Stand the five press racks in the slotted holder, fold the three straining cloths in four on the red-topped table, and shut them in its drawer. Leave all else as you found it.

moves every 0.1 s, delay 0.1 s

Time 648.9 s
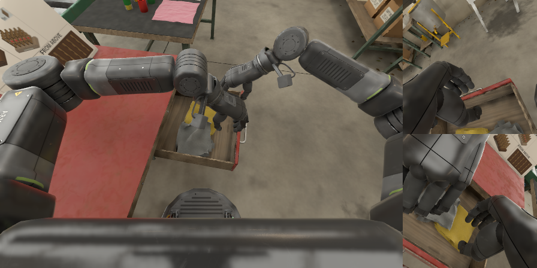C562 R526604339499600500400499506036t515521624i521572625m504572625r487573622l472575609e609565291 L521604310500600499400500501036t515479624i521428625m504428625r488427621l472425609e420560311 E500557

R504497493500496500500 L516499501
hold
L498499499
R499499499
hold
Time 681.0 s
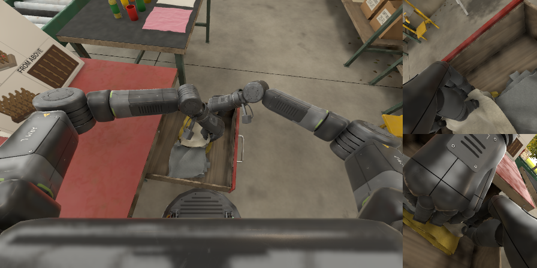C562 R510641343485599503403484516000t520548623i523560628m508551626r487547622l472549610e598588288 L507641319485599503403485516000t516465624i522450626m503451627r488453622l472451609e417576306 E500557

R503504498 L503505499
R503504499 L502504499
R502504499 L503504498
R502504499 L503504498
R503504498500500501500 L503505499
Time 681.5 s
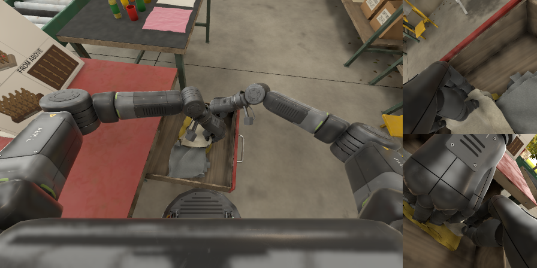C562 R512644343484599502403484516000t520548623i523560628m508551626r487547622l472549610e598589287 L508644319484599502403484516000t516465624i522450626m503451627r488453622l472451609e419578306 E500557

R503504499 L502504499501500501500
R503504499 L502504499
R502504499 L502504499
R502504499 L502505499
R502504499 L502503499
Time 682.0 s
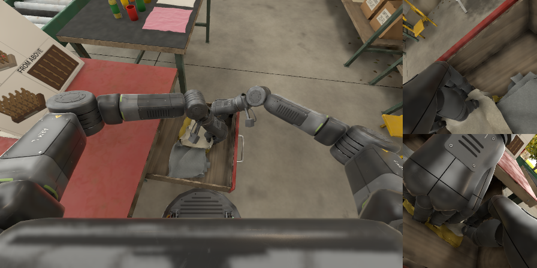C562 R514646342483599502403483515000t520548623i523560628m508551626r487547622l472549610e599590286 L510646318483598503403483516000t516465624i522450626m503451627r488453622l472451609e421579306 E500557

L501501499
hold
R500499499501500500500
hold
L500499499
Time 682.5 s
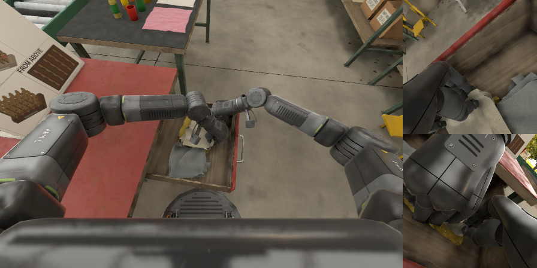C562 R514648342483599503403483515000t520548623i523560628m508551626r487547622l472549610e599590285 L510648318483598503403483516000t516465624i522450626m503451627r488453622l472451609e422580306 E500557

hold
R499499499 L499499499
R498498499
R497498499
L499499499
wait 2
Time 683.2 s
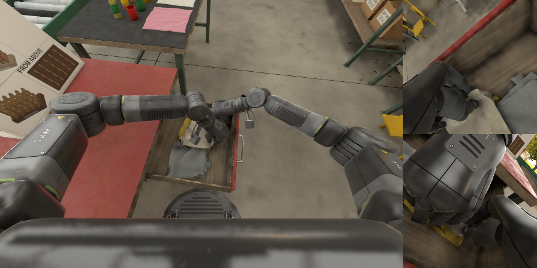C562 R514648342483599503403483515000t520548623i523560628m508551626r487547622l472549610e599590286 L510648318483599503403483516000t516465624i522450626m503451627r488453622l472451609e422580306 E500557

Ri496469486 Lt506457476
Rt501529482i496475490m497492495r500504500l499504500 Lt504464482i497519490m502509493r499496500l499496501
Rt497503496i498492495m496509500r499514501l498515501 Lt501487495i499498499m501493498r499485501l498486502
Rt495479501i498509498m498516500r499526502l499522501 Lt499510500i499483500m500482499r499474502l499479501
Rt495472502i494517499m499520501r500519500l501519500 Lt499516501i499481500m499477500r500482500l501479499
Rt498469502i496516498m499518499r501509498 Lt499520501i499480498m499482499r501492498l502487499
Rt499486501i498507499m499509500r501504498l501505499 Lt500510501i500490499m500492500r501496498
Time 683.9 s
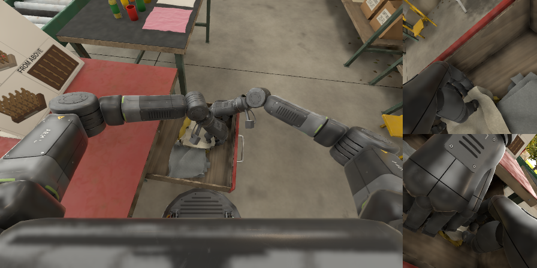C562 R514648342483599503403483515017t515534624i522566626m505564626r486569623l471569611e599590286 L510648318483598503403483516019t515470623i521436626m504435625r487431623l471432610e422580306 E500557

Rt500497500i499500499m500503500l500503499 Lt500502501i500497500m500499500
Li500501501l500499499
Rm500499500 Lt500499500
Li500501500
hold
hold
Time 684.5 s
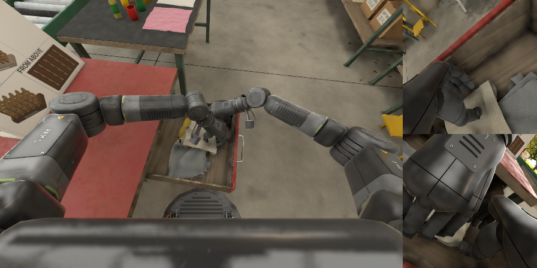C562 R514648342483598503403483515037t515521624i520573625m504573625r487573621l472575609e599590285 L510648318483598503403483516037t515479624i521427626m504427625r488427621l472425609e422580306 E500557

R500495499e501495502 L499495499
R500491499e503493503 L499491499
R500486499500500499500 L499485500499500499500
R500483499 L499482499
R500479500499500498500 L500480500500500498500
R499479500 L499481499
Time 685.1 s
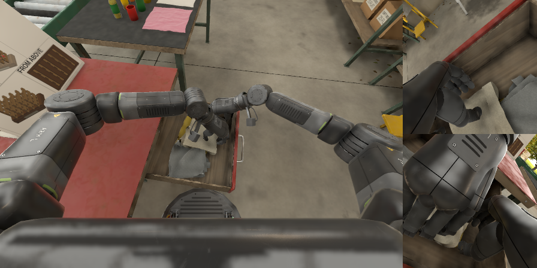C562 R514643342484599503403484515037t515521624i520573625m504573625r487573621l472575609e600587287 L510643318484599502403484516037t515479624i521427625m504427625r488427621l472425609e421578306 E500557

R499480499500500498500 L499480499500499498500
R499480499500500498500 L499480500499499498500
R499480500499500497500 L499480499499500497500
R498480500499500497500 L498480500499500497500
R498480499500500497500 L498481499499500497500e493490501
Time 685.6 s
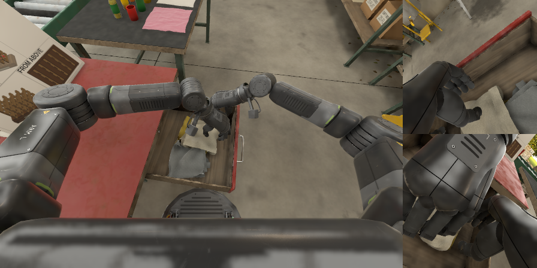C562 R514633342488599502402487516037t515521624i520573625m504573625r487573621l472575609e601583289 L510633318488599502402487515037t515479624i521427625m504427625r488427621l472425609e418574307 E500557

R498481499500500497500 L498481500500500497500
R499484499500500497500 L499484499500500497500
R498488499499500498500 L499488499
L499493500500500499500
R499497500 L499497500
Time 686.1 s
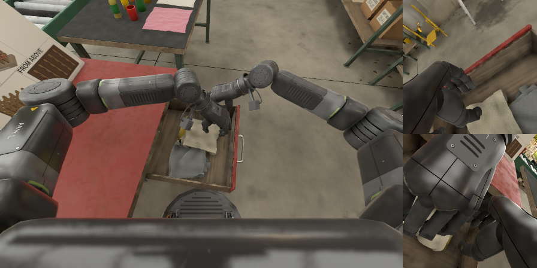C562 R514625342492600501402492516037t515521624i520573625m504573625r487573621l472575609e601578292 L510625318492600501402492515037t515479624i521427625m504427625r488427621l472425609e415571307 E500557

hold
hold
hold
R504498497501500501500t500501500i501501500r500498500l500498500 L495496500500499500500t500505500i500495500m500495500r500494500l500494500
R509496494501500503500t501508499i500497500m500498499 L490491501500498499500t500511500i500489500m500489500r500489500l500489500
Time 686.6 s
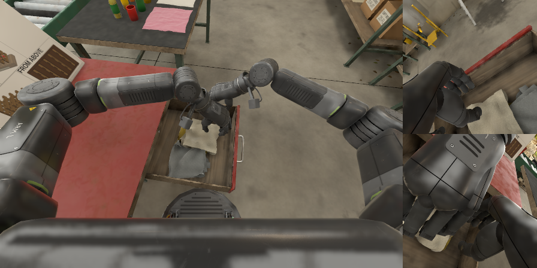C562 R514624342492600501402492516037t515521624i520573625m504573625r487573621l472575609e601578292 L510624319493600501401493515037t515479624i521427625m504427625r488427621l472425609e415570307 E500557

R516495490501500505500t500502500i500499500m500498500 L484486502500497498500t500511500i500489500m500489500r500489500l501491501
R520495487501500506500t500505499i500498500m500498500 L480483504500496498500
R521495486501500507500t501512497i500494499m500496499 L478483505500495498500l500498500
R520496487502499507500t500501500i500499500m500499500 L478483505500495498500
R520497486502499507500t500495501e520497477 L478484506500495498500
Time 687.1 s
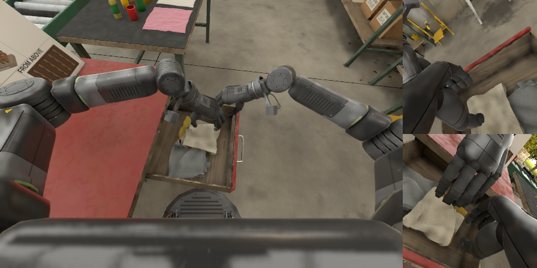C562 R522622337483598503403482515023t516531623i521568625m504569625r487571621l472573609e610578283 L501617321496600501400496509060t515491624i521416626m504416625r488415621l473414609e406568304 E500557

R520498486501500507500m500502501 L477484507500495499500
R519499485501500507500 L477485507499495499500
R519500484501500507500 L477486507500495498500
R519501483501500508500 L477487507500495498500
R520503482501500508500 L477487507500495498500
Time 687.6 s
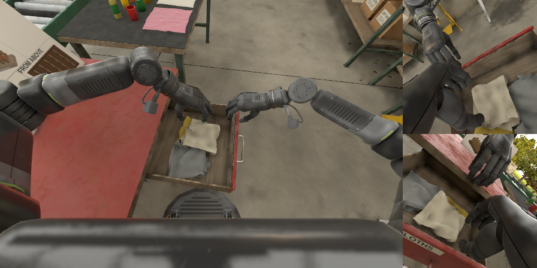C562 R532622330470595505406470514032t515523624i521570625m504571625r487571621l472573609e620577271 L490610325499600500400499500060t515491624i521416625m504416625r488415621l472413609e395564299 E500557

R520505481501500508500 L477488508500494498500
R520506481501500508500 L477489509500494497500e481492486
R519507481501500508500 L476490509500494497500e483493486
R518508481501500508500 L476490510501493498500
R516510482501500508500 L476490510501493497500
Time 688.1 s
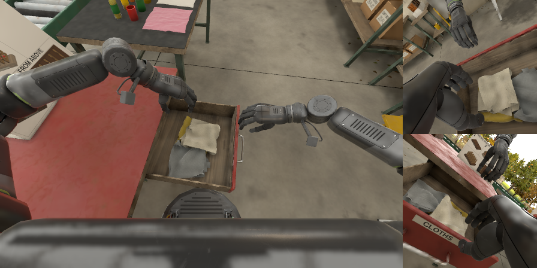C562 R542625321457590508411456514032t515523624i521570625m504571625r487571621l472573609e626576256 L478605330503600500401504489060t515491624i521416625m504416625r488415621l472413609e386561292 E500557

R514511483501500508500 L476490511501494497500
R511512485501500508500 L476491511500494497500
R507512487501500507500 L476491512500494497500
R505515489501500506500 L476492512500493497500
R503517491501500504500 L476492513501493498500
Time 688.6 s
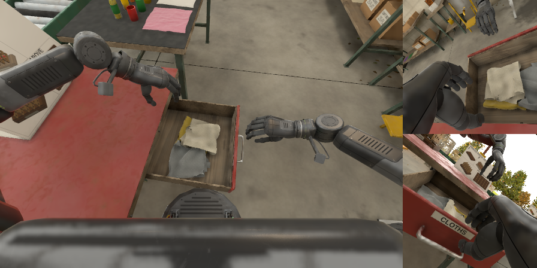C562 R548631313445583509418444513032t515523624i521570625m504571625r487571621l472573609e629577247 L466600336509600502403509478060t515491624i521416625m504416625r488415621l472413609e379560284 E500557

R503521492501500503500 L476493513501494498500
R502523493500499503500 L477494514501494497500
R501521495500499503500 L480495512501495497500
R500516497 L486497508500497498500
R500508499501500501500 L492498504500498499500
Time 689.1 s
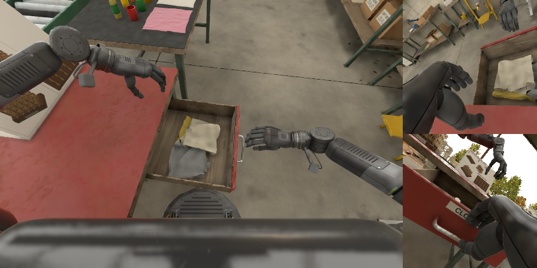C562 R549642310440579510422439512032t515523624i521570625m504571625r487571621l472573609e626584244 L455597343513599505406514468060t515491624i521416625m504416625r488415621l472413609e374559278 E500557

hold
R500499499500500500500
hold
hold
R499500500
R498502501
